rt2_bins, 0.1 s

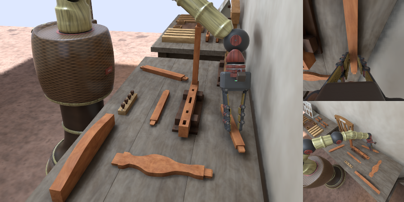R 844 -251 46, 13 -33 -93, 93 36 0, 27. Base. Camera 894 -1063 553, -35 81 -47, 92 39 -2

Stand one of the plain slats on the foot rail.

0 128 128 132 128 128 128 255 128 128 128
